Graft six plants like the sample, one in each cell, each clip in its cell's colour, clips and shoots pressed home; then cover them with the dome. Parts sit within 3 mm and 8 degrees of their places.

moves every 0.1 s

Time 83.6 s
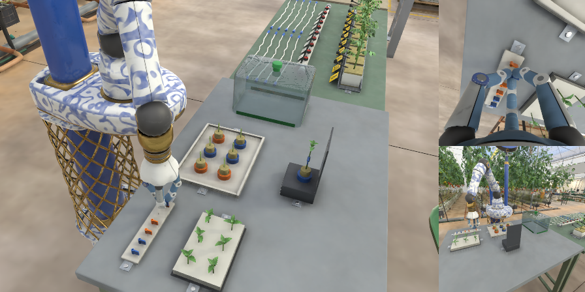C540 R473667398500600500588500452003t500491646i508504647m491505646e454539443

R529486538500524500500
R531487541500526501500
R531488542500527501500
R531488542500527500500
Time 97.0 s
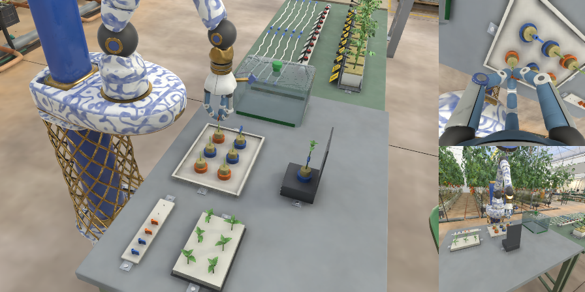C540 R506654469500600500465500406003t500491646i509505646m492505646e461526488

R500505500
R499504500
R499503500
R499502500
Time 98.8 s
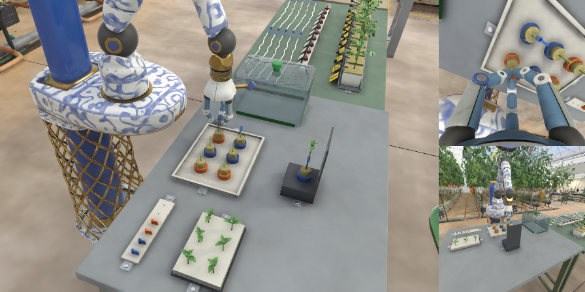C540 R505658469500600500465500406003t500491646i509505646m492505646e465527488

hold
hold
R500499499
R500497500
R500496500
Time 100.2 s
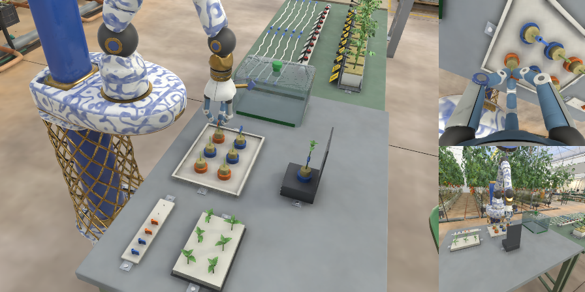C540 R505658469500600500465500406003t500490647i508505646m492504646e465527488

Rt500499500i501500500m500501500
Ri501501500m499501500
Rt500498500i502501500m498501500
Rt500497500i502501500m498501500
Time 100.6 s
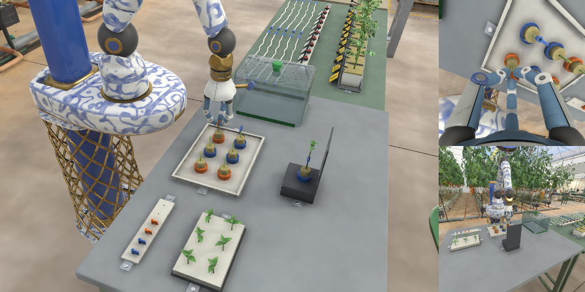C540 R505658469501600500465500406007t500489647i510506646m490505646e465527488

Rt500497500i503502500m498501500
Rt500497500i502501500m498501500
Rm498501500
hold
R500499500m499501500
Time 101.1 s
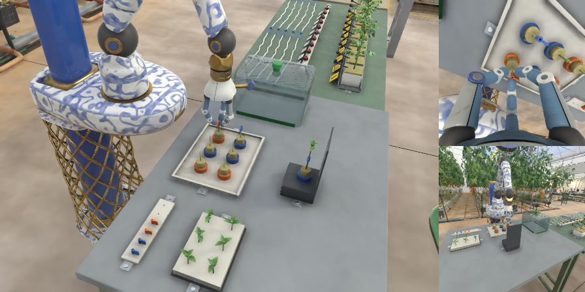C540 R505658469501600500465500406013t500485647i512507646m487507646e465527488

R500493500
R499486498500499500500t500501500m501500500
R494484488500494501500
R489486475500487501500
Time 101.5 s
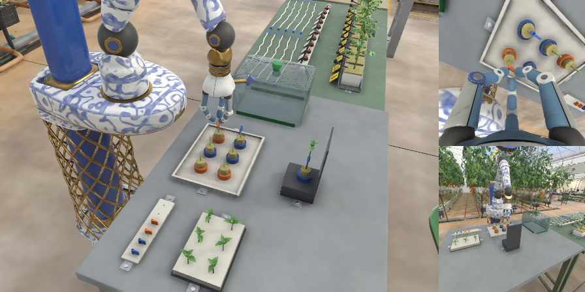C540 R504653467500600500469500405012t500486647i512507646m488507647e461525487

R484494463500483500500
R480501457500480500500
R479505454500479500500
R479505453500479500500
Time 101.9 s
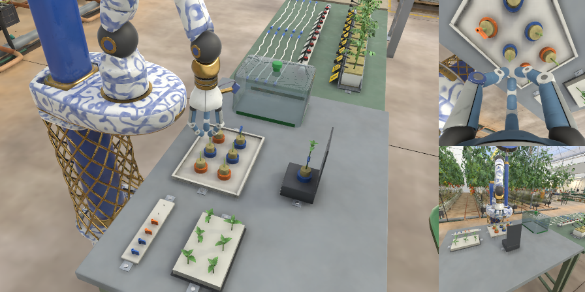C540 R495653446501600500502500400012t500486647i512507646m488507646e458525480

R479505453500479501500
R479505454500479501500
R479505454499478500500
R479505453499478500500
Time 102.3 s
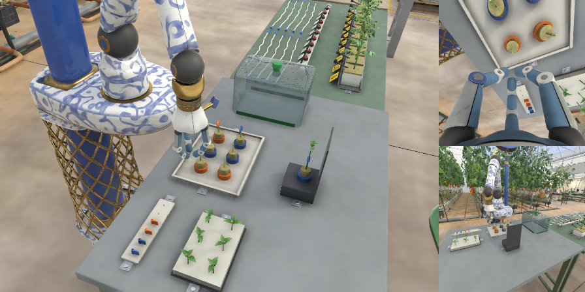C540 R487655428500600501529501404012t500486647i512507646m488507646e459528469

R479505454499479500500
R479506454500479500500
R479506454500479500500
R479505453499479500500
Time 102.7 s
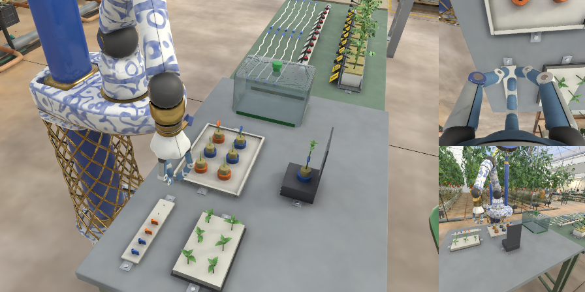C540 R476658405500600501562500421012t500486647i512507646m488507646e457533455

R479505454499478500500
R480505454499479500500
R480505454499479500500
R480505455499479500500
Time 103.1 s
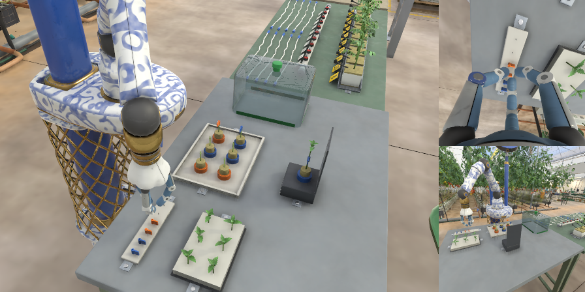C540 R466660384500600500584500445012t500486647i512507646m488507646e452539442

R482506461499482500500
R485507468500485500500
R491508479500489500500
R495508488499493500500
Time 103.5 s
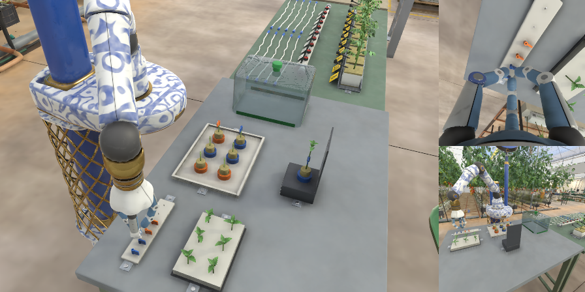C540 R460663372500600501593500464012t500486647i512507646m488507646e448547432

R498504495
hold
R500500500
hold
R500501500
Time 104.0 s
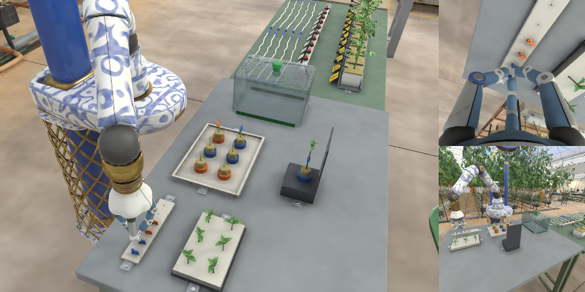C540 R460664371500600500594500465012t500486647i512507646m488507646e447548431

R500506501
R501513501
R501516501
R500516500
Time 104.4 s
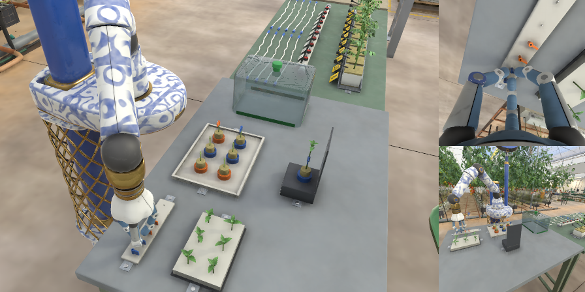C540 R460669372500600500594500465012t500486647i512507646m488507646e448550429

R500512500
R500508501t500503500i498499500m502499500
R500504500t500505500i496498500m504498500
Rt500505500
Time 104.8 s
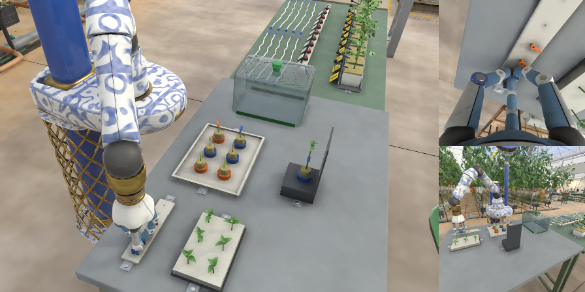C540 R460673372500600500594500465007t500489647i510506646m490506647e448552427

Rt500505500i496498500m504497500
Rt500501500i498499500m500499500
Rt500503498i496498497m504497497
R500499501t500505497i494496496m507496496
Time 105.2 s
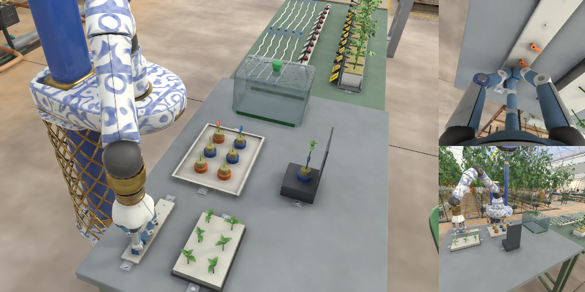C540 R460673372500600500594500465004t500491647i509505646m491505647e448552427

R501494501500501500500
R503489503500503500500i495497497
R508486512500509500500m506497497
R515485521500514500500
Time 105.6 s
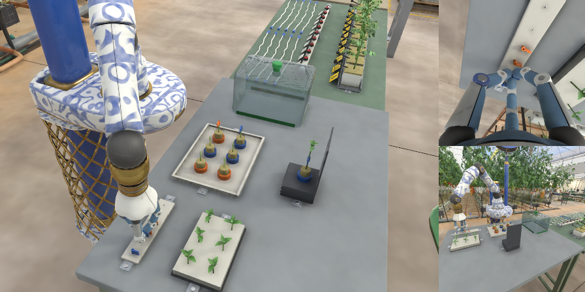C540 R463668375500600500590500456003t500491646i509505646m492505646e450549430

R522485530500519500500
R527488536500522500500
R529489539500523500500
R529489540500523500500
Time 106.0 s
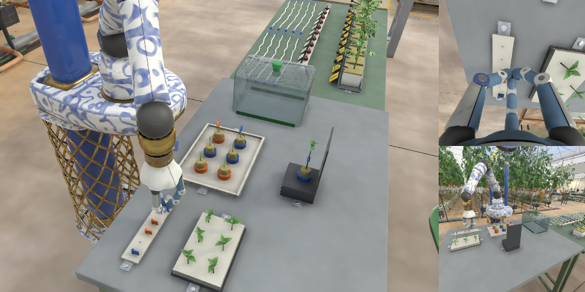C540 R473663389500600499574499432003t500491646i509505646m492505646e457541442

R529489540501523500500
R529489540501524500500
R529490540500524500500
R529490539500523500500
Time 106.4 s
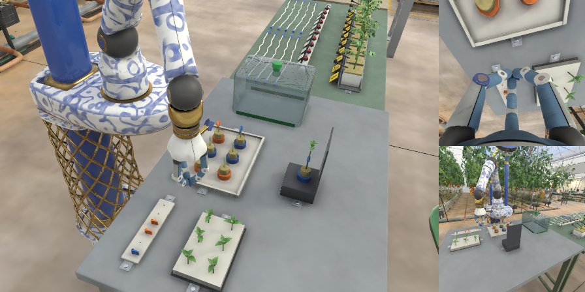C540 R488658409500600499541499409003t500491646i509505646m492505646e464535456

R529489539501523500500
R529489540501524500500
R529489540500524500500
R529490540500524500500
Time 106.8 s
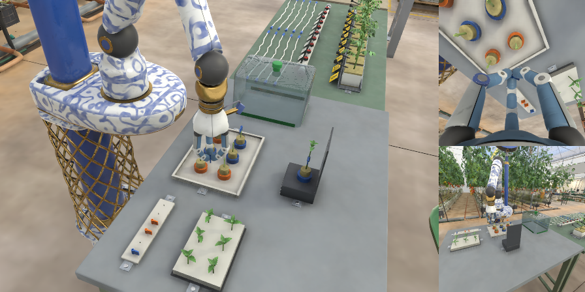C540 R501653427500600499506499400003t500491646i509505646m492505646e467532469

R529490539500523500500
R528490538500523500500
R525493534501520500500
R521496528501517499500
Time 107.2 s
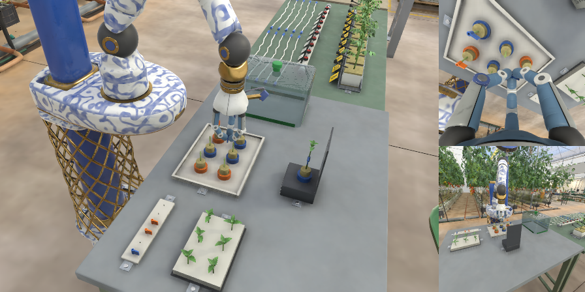C540 R513650443500600500474500403003t500491646i509505646m492505646e470530480

R513502518500512499500
R506506509500506500500
R503506503
R501504500m506498497
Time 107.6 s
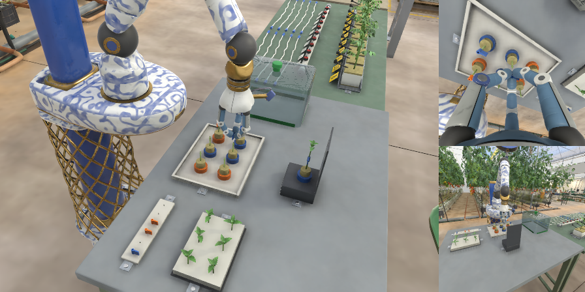C540 R516652446500600500466500406003t500491646i509505646m492505646e472531482

hold
R500501500
R500501500500501500500
hold
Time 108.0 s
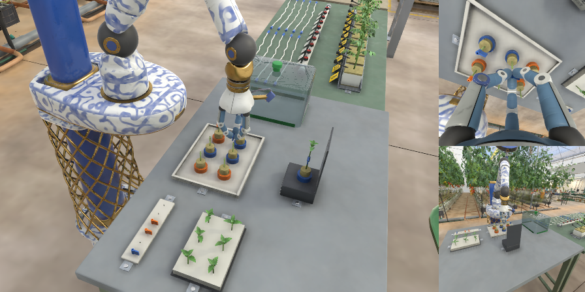C540 R516652446500600500465500406003t500491646i509505646m492505646e473532482

hold
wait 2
R500503500
R501506500
R501506500
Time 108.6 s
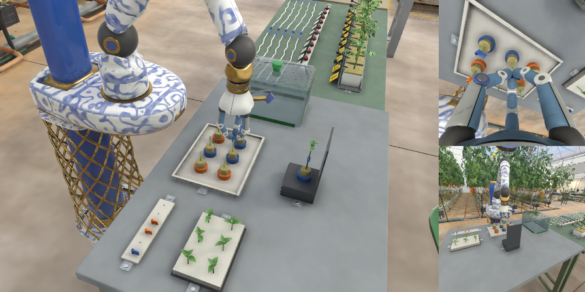C540 R516654446500600500465500406003t500491646i509505646m492505646e474532482

R500505500
R499504500
R499503500
R500502500
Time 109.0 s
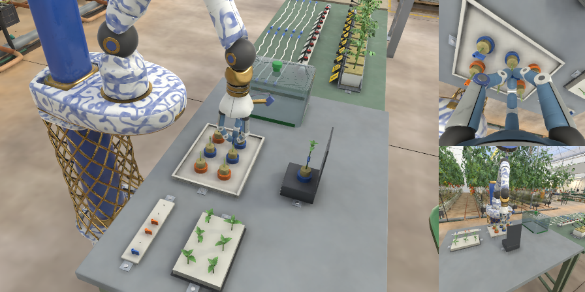C540 R516656446500600500465500406003t500492646i509505646m492505646e475533481

R499501500
R499501500i494498498
R499502500
R500502500
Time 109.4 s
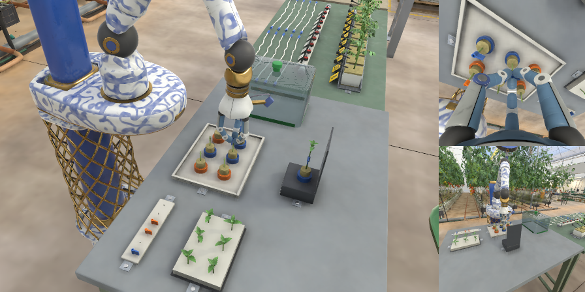C540 R516656446500600500465500406003t500492646i509505647m492505646e475533481

R500501500
hold
hold
R500502500
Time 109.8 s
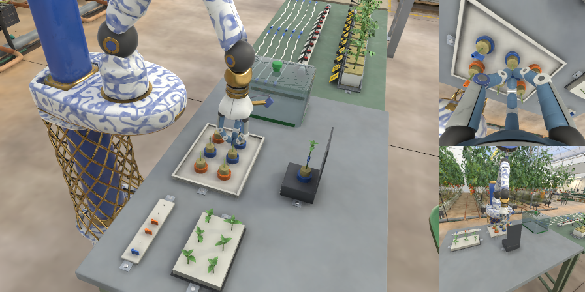C540 R516657446500600500465500406003t500492646i509505647m492505646e475533481

R501504500
R501504500
R500503500
hold
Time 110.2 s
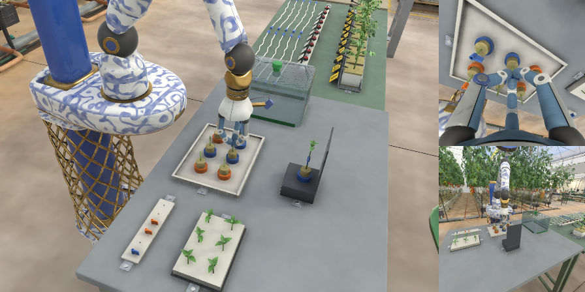C540 R516658446500600500465500406003t500492646i509505647m492505646e476534481

hold
R500500500
R500497500
R500496500
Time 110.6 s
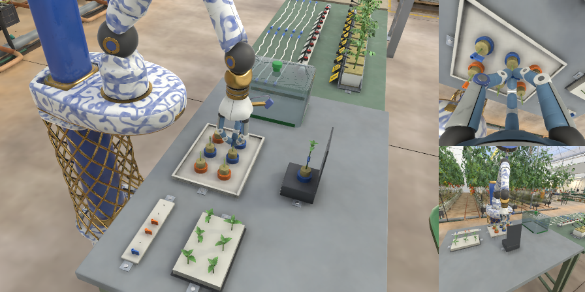C540 R516657447500600500465500406003t500492646i509506647m492505646e476534481

R500496500
R500497500
hold
hold
hold
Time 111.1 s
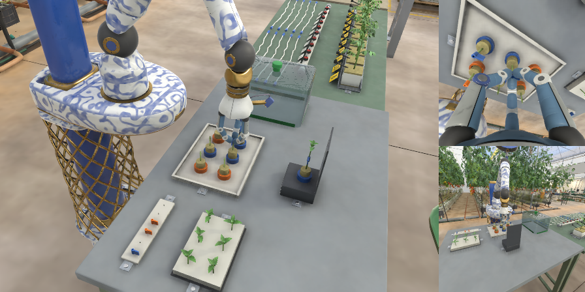C540 R516657447500600500465500406003t500492646i509506647m492505646e475533481

R500501500
R500503500t500503498i494497496
R500503500
R500502500i495498497m505498497
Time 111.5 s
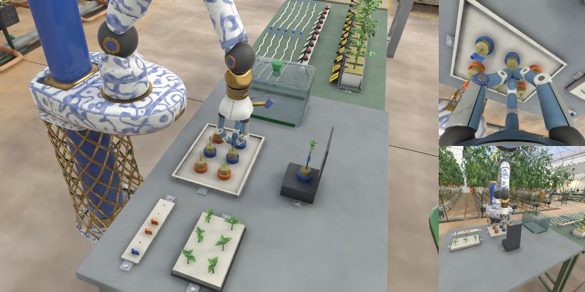C540 R516658447500600500465500406003t500491646i509505646m492505646e476534481

R500501500t500501500i499499500m502499499
Rt500500501i501500501m499500500
Rt500499500i501501500m499501500
Rt500498500i501501500m498501500
Rt500497500i502502500m498501500
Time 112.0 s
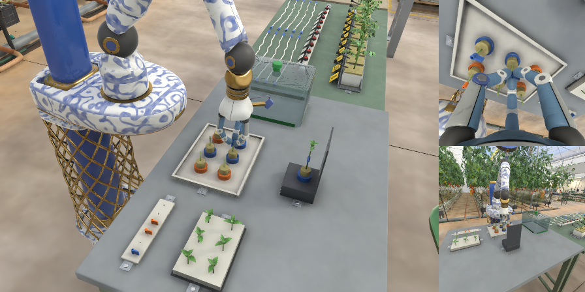C540 R516658447500600500465500406006t500490647i510506647m490506647e476534481

Rt500496500i503502500m497502500
hold
Rt500497500m498501500
Ri501500500
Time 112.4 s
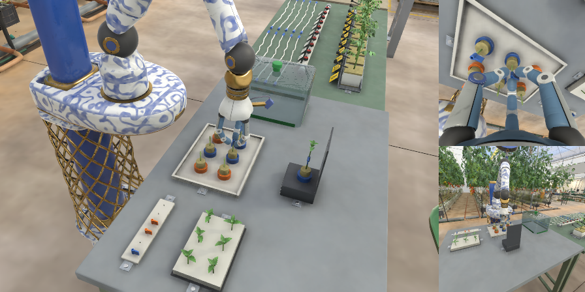C540 R516658447500600500465500406014t500486647i513508647m487508647e476534481

R500499500
R500492500
R498485497500498500500t500501500i499499500m501499500
R491485487500492500500
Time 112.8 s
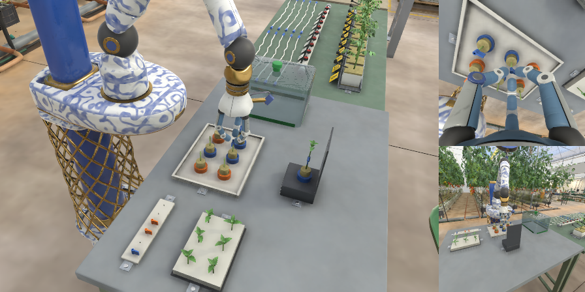C540 R515654445500600500468500405013t500485647i513507647m487507647e474532481

R483488476500486500500
R476495465500481500500
R472502459501478500500
R470505457501477501500
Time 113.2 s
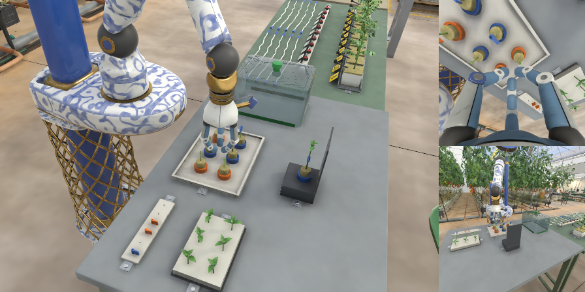C540 R506652432501600500493500400012t500486647i512507647m488507647e469531474

R469506457500476500500
R469506457500476500500
R469506457500476500500
R471506457499476500500
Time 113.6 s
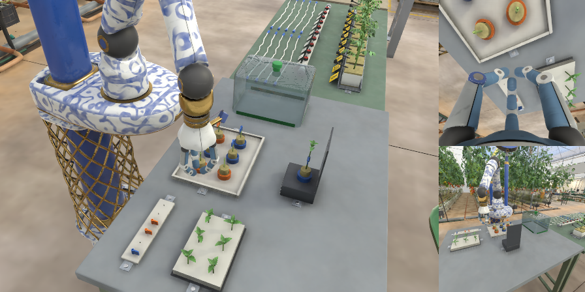C540 R490655411501600501533500406012t500486647i512507647m488507647e465533461

R470506457499477500500
R470505457500477500500
R470506457500476500500
R470506457499476500500
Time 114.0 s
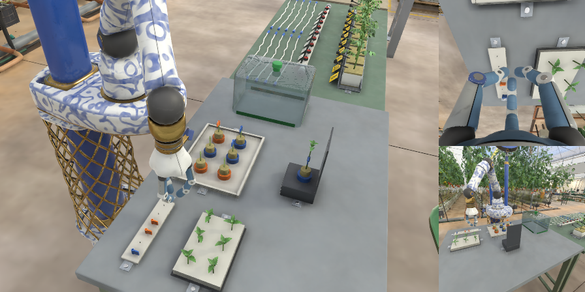C540 R477658391501600501564500423012t500486647i512507647m488507647e459538448

R470506457499477500500
R470506457500477500500
R470506458500477500500
R474506462499480500500
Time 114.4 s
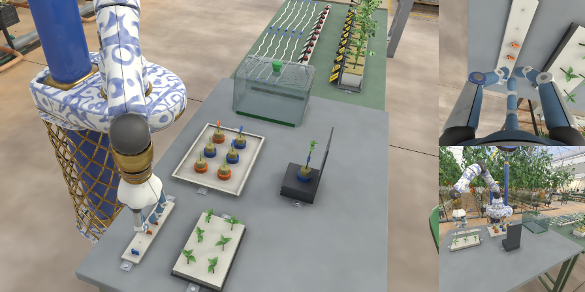C540 R465660375500600501584500446012t500486647i512507647m488507647e451545434

R479507469499483500500
R486508480499487500500
R492508488499492500500
R497505495499497500500
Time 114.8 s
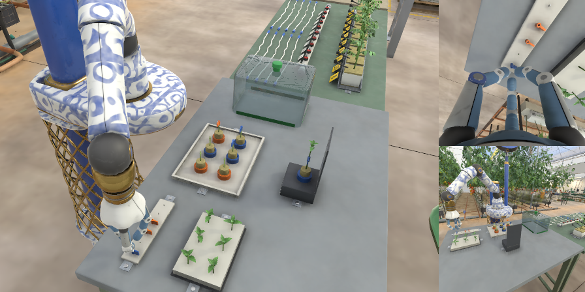C540 R458664364500600500594500465012t500486647i512507647m488507647e446551427

hold
hold
R500499500
R500501500
